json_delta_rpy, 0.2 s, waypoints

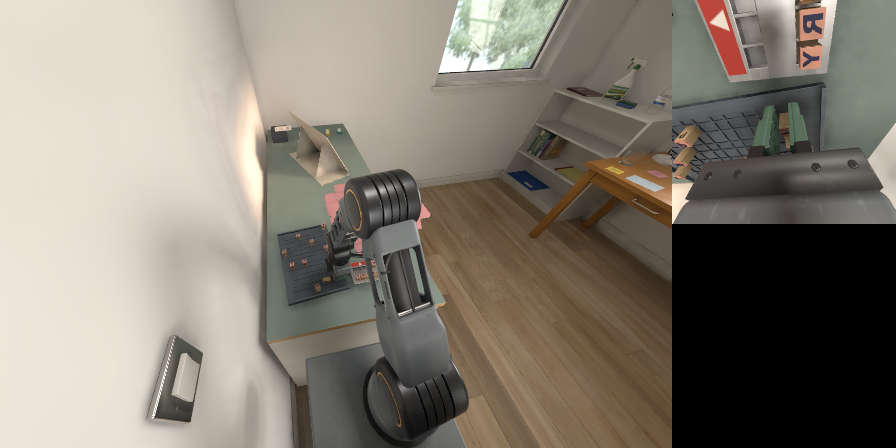R 445 52 35, 1 0 -100, -100 -9 -1, 14. Base. Head -11 46. Camera 19 150 746, 68 -14 -72, -20 -98 0

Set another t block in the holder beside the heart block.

{"arm": {"position": {"x": 0.0, "y": -0.4, "z": 11.2}, "rotation": {"roll": 0.0, "pitch": -0.1, "yaw": 0.0}, "grip": 0.09}, "head": {"pan": -0.1, "tilt": -0.1}}
